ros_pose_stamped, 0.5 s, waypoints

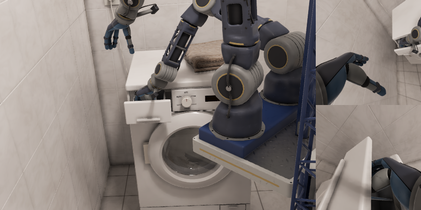R 777 10 762, 9 -6 -99, 94 34 7, 40, tips 13 13 104, 18 66 105, 3 66 105, -10 66 102. L 599 222 1124, 0 0 -100, -100 0 0, 81, tips 13 10 103, 18 -89 104, 3 -89 105, -11 -90 102. Camera -357 924 1500, 67 -59 -45, -68 -73 -7
right_pose: {position: {x: 0.7769, y: 0.0102, z: 0.7622}, orientation: {x: 0.573, y: 0.818, z: 0.004, w: 0.055}}
right_gripper: {position: 0.0402}
right_thumb: {thumb_x: 0.0130, thumb_y: 0.0133, thumb_z: 0.1043}
right_index: {index_x: 0.0180, index_y: 0.0659, index_z: 0.1051}
right_middle: {middle_x: 0.0034, middle_y: 0.0662, middle_z: 0.1049}
right_ring: {ring_x: -0.0103, ring_y: 0.0663, ring_z: 0.1023}
left_pose: {position: {x: 0.5986, y: 0.2224, z: 1.1242}, orientation: {x: 0.707, y: -0.707, z: -0.001, w: 0.001}}
left_gripper: {position: 0.0806}
left_thumb: {thumb_x: 0.0126, thumb_y: 0.0103, thumb_z: 0.1033}
left_index: {index_x: 0.0178, index_y: -0.0890, index_z: 0.1043}
left_middle: {middle_x: 0.0034, middle_y: -0.0895, middle_z: 0.1053}
left_ring: {ring_x: -0.0106, ring_y: -0.0901, ring_z: 0.1021}

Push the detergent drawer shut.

right_pose: {position: {x: 0.7602, y: 0.0247, z: 0.8427}, orientation: {x: 0.574, y: 0.815, z: 0.002, w: 0.075}}
right_gripper: {position: 0.0399}
right_thumb: {thumb_x: 0.0132, thumb_y: 0.0134, thumb_z: 0.1042}
right_index: {index_x: 0.0181, index_y: 0.0666, index_z: 0.1052}
right_middle: {middle_x: 0.0034, middle_y: 0.0669, middle_z: 0.1049}
right_ring: {ring_x: -0.0102, ring_y: 0.0662, ring_z: 0.1023}
left_pose: {position: {x: 0.5985, y: 0.2224, z: 1.1243}, orientation: {x: 0.707, y: -0.707, z: 0.000, w: 0.000}}
